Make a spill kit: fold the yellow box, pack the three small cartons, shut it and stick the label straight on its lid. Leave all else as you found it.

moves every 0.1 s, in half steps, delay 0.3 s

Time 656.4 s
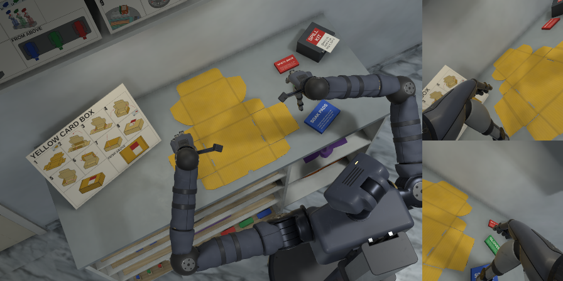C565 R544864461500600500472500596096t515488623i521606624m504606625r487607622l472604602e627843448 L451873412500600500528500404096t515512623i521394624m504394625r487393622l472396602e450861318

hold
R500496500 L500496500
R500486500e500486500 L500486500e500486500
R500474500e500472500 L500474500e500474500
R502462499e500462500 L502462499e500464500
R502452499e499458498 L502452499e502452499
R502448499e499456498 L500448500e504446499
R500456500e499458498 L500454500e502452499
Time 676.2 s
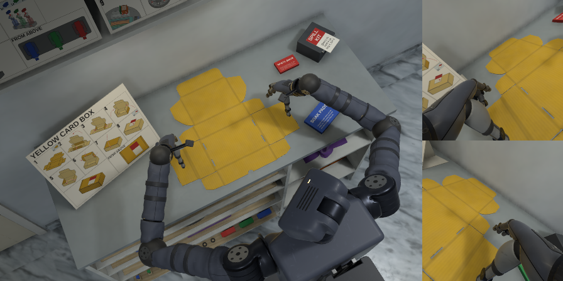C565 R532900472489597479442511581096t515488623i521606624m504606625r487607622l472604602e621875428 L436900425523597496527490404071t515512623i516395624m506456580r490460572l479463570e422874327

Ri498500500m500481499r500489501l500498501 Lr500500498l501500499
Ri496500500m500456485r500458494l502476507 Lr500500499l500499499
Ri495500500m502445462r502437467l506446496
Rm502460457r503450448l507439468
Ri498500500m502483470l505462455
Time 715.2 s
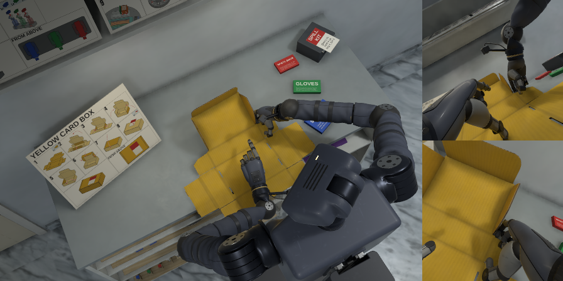C565 R515914451481593469451519585031t516515607i516579608m506544575r490540566l479539560e612846425 L506906421486558580521581445064t516505625i515394623m506456575r490460566l479461559e454868330

R510498486500498506500m500499499
R513492482502496510500i500496499r500500499
R515488477502494512500
R515488473502492512500i500495499m500499499 Lt501512496
R518492469499490509500
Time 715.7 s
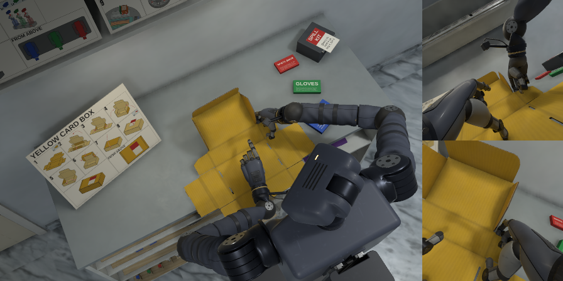C565 R516912449478593470449515585032t516515607i516581608m506544575r490540566l479539560e616847423 L506906421486558580521581445064t517504624i515394623m506456575r490460566l479461559e454868330

R520496469498486505500i500494499 L499514503
R520502469498480501500i501494499r500501500e525480503 L496516506493500498500
R521508471500478500500e519480506 L495516508486500497500t502513495
R518514474501480502500 L495516510483498496500t501514495
R518520474501482502500 L495518510483498496500
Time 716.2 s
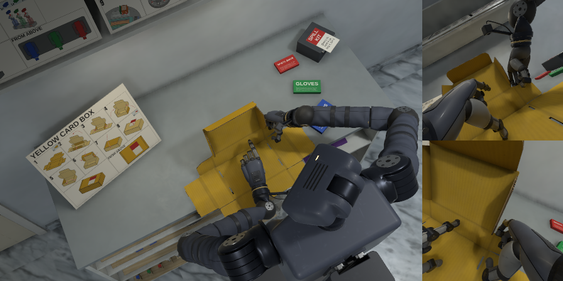C565 R521907442473592471440508580031t516515607i516580608m506543574r490540566l479539560e625845421 L506906421487559580521580444063t516504624i515394623m506456575r490460566l479461559e454868330

R517522472499486503500i500494499 L497518508485500495500
R516524470495490504500m501500500r500500501 L497518508485500495500e495492508
R513524472494492500500i501488498 L497518508488500496500t501514496i500502501
R510524475493492498500i502486498 L495520508489500498500t502512496
Ri502484498m500499500 L494522511485498495500i500504501
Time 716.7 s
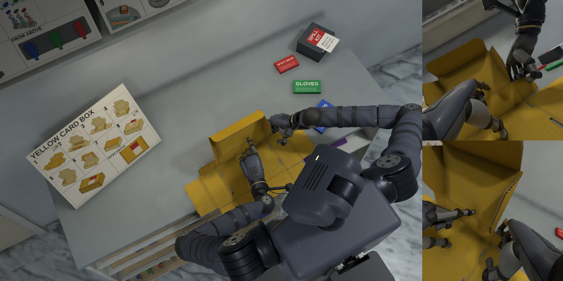C565 R524907438474592472429502570033t516515607i515585608m506543574r490540565l479539560e630841421 L506907423490570571525571434066t516505624i515392623m506456575r490460566l479461559e452867330

R507524478i502483497 L492524512483498496500t503510496
Ri502482497r500501501 L493524509488500496500i500506502
Ri503481497 Lt505503499i499508503
Ri503481496 Lt505500501i498509503
Ri503480496r500500501 Lt505499501i498510503
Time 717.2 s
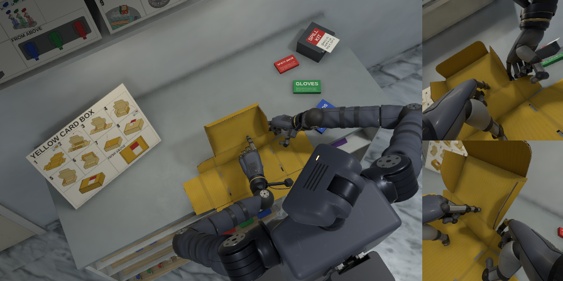C565 R526908437474592470427502568033t516515607i515585608m507543574r490540566l479539560e632840421 L505907424492577563526563427078t513516619i516390622m506456575r490460566l479461559e450865332

Ri503480495 Li498511503
Ri503480495m499502502
Li497512503
Ri503481495 Li497513504
Ri503481494m500502503 Li497515504
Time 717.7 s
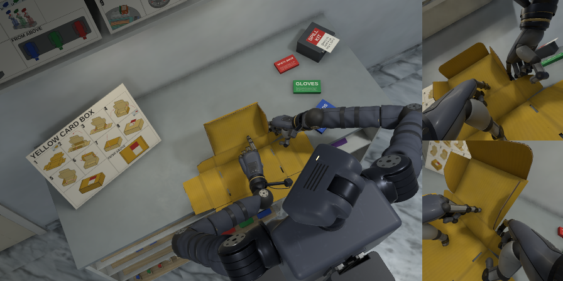C565 R526908437474592470427502568031t516515607i515581608m507542573r490540567l479539560e632840421 L506907424493577563526563426079t513517619i517390622m506456575r490460566l479461559e450865332

Rr500500499 Li497516504
Li497517504
Ri503482494m500502503 Li498517504
Rm500502504 Li498516504
hold
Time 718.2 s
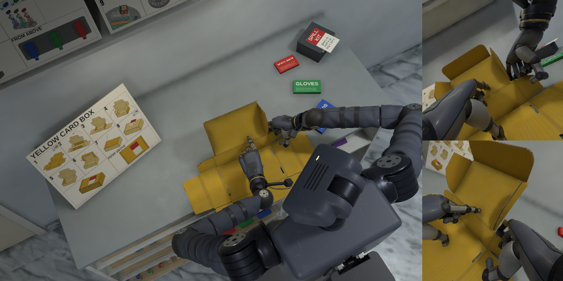C565 R526908437474592470427502568030t516515607i516579607m506543573r490540566l479539560e632840421 L506907424493577564525563427078t513518618i516393623m506456575r490460566l479461559e450865332

hold
Rm501502504r500499500
hold
Rm500503504
Rr499500500
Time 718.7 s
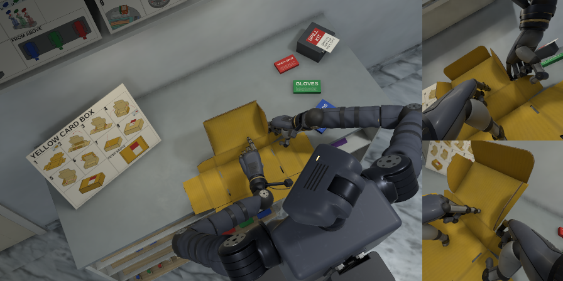C565 R526908437474592470427502568030t516515607i516579607m506543573r490540566l479539560e632840421 L506907424493577564525563427077t513518618i515395624m506456575r490460566l479461559e450865332

Rm500502504
Rm500502505
hold
Rr501501500
hold
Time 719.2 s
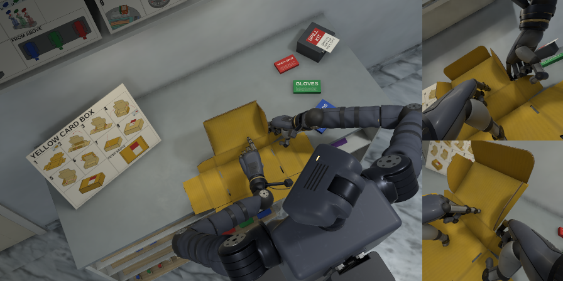C565 R526907437474592470427502568030t516515607i516579607m507544574r490540566l479539560e632840421 L506907424493577564525563427077t513518618i515395624m506456575r490460566l479461559e450865332

hold
Rm499502504
hold
Ri503483495
hold
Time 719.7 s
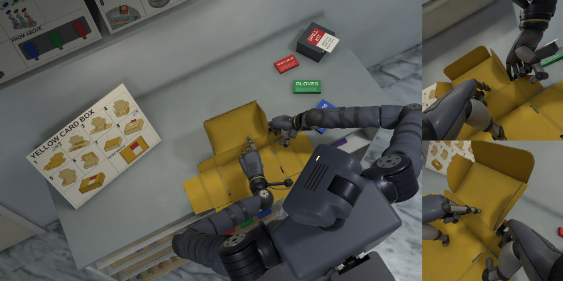C565 R526907437474592470427502568030t516515607i516579607m507544574r490540566l479539560e632840421 L506907424493577564525563427077t513518618i515395624m506456575r490460566l479461559e450865332

Rr499500500
hold
hold
hold
Rm500501504
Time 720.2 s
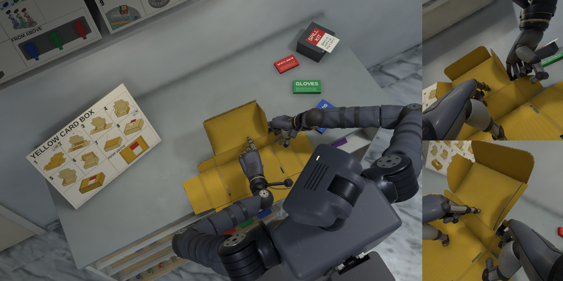C565 R526908437474592470427502568030t516515607i516578607m506544574r490540566l479539560e632840421 L506907424493577564525563427077t513518618i515395624m506456575r490460566l479461559e450865332

hold
hold
hold
hold
Rm500502504
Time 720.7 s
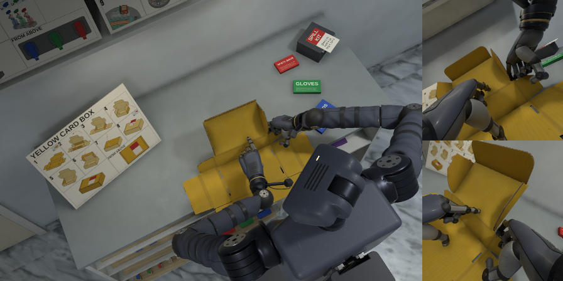C565 R526907437474592470427502568030t516515607i516578607m506543574r490540566l479539560e632840421 L506907424493577564525563427077t513518618i515395624m506456575r490460566l479461559e450865332

hold
hold
hold
hold
hold
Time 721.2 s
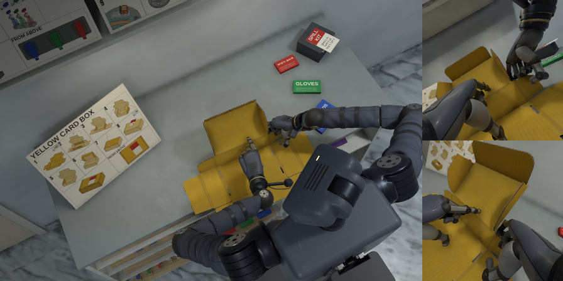C565 R526907437474592470427502568030t516515607i516578607m506543574r490540566l479539560e632840421 L506907424493577564525563427077t513518618i515395624m506456575r490460566l479461559e450865332

hold
hold
Rm500502503
Ri502484495
hold
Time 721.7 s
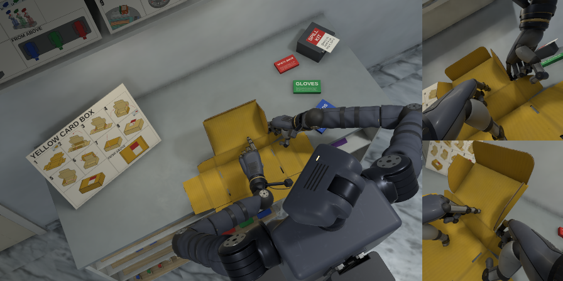C565 R526907437474592470427502568030t516515607i516578607m506543574r490540566l479539560e632840421 L506907424493577564525563427077t513518618i515395624m506456575r490460566l479461559e450865332

hold
hold
hold
hold
hold
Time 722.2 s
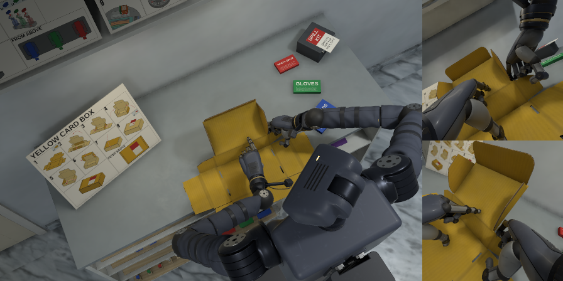C565 R526907437474592470427502568030t516515607i516578607m506543574r490540566l479539560e632840421 L506907424493577564525563427077t513518618i515395624m506456575r490460566l479461559e450865332

hold
hold
Ri502485496
Li499514503
hold
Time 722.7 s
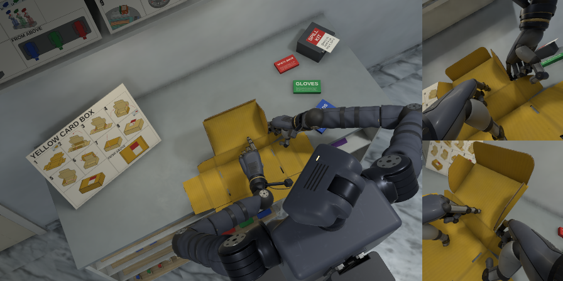C565 R526907437474592470427502568030t516515607i516578607m506543574r490540566l479539560e632840421 L506907424493577564525563427077t513518618i515395624m506456575r490460566l479461559e450865332

hold
hold
hold
hold
hold
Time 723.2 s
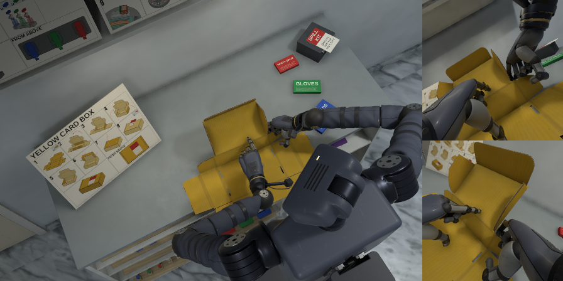C565 R526907437474592470427502568030t516515607i516578607m506543574r490540566l479539560e632840421 L506907424493577564525563427078t513518618i515395624m506456575r490460566l479461559e450865332

hold
Lt505498502
hold
Li498514503
hold
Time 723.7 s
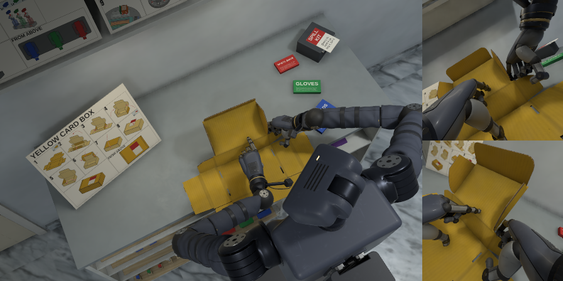C565 R526907437474592470427502568030t516515607i516578607m506543574r490540566l479539560e632840421 L506907424493577564525563427077t513518618i515395624m506456575r490460566l479461559e450865332

hold
hold
Ri502486496
hold
hold
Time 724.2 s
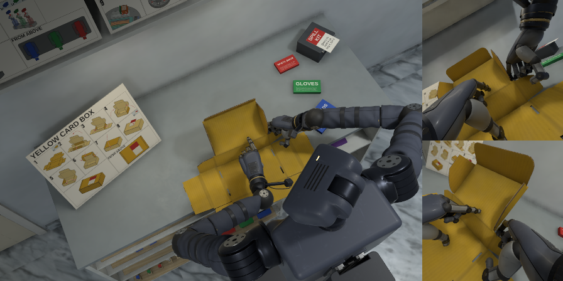C565 R526907437474592470427502568030t516515607i516578607m506543574r490540566l479539560e632840421 L506907424493577564525563427078t513518618i515395624m506456575r490460566l479461559e450865332

hold
hold
hold
hold
hold
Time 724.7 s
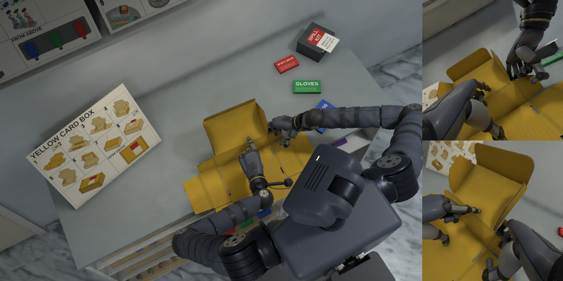C565 R526907437474592470427502568030t516515607i516578607m506543574r490540566l479539560e632840421 L506907424493577564525563427078t513518618i515395624m506456575r490460566l479461559e450865332

hold
hold
hold
hold
Rm499501504
